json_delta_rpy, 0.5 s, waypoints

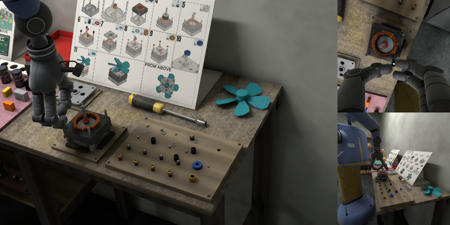R 553 -1 68, 0 -1 -100, -31 -95 1, 2, tips 0 -14 159, 15 12 160, -15 8 159. Camera 787 -917 766, 2 79 -62, 99 -9 -7

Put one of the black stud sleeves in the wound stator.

{"arm": {"position": {"x": 0.5, "y": -0.1, "z": -12.0}, "rotation": {"roll": 0.1, "pitch": 0.0, "yaw": 0.0}, "grip": 0.00, "thumb": {"thumb_x": 0.0, "thumb_y": 2.7, "thumb_z": -2.1}, "index": {"index_x": 0.0, "index_y": -4.7, "index_z": -2.6}, "middle": {"middle_x": 0.0, "middle_y": -0.1, "middle_z": 0.0}}}
